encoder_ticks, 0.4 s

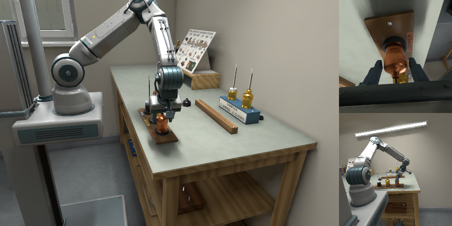R joints -8 50 -61 120 61 80 1, 400 -160 70, 1 50 -86, -100 1 0, 56. Torso joints 551. Base. Camera 215 -931 432, 25 89 -39, 97 -26 2
1957,2614,1355,3408,2741,2961,2056,56,551,0,0,2048

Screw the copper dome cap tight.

1897,2628,1414,3288,2471,2928,1724,61,551,0,0,2048
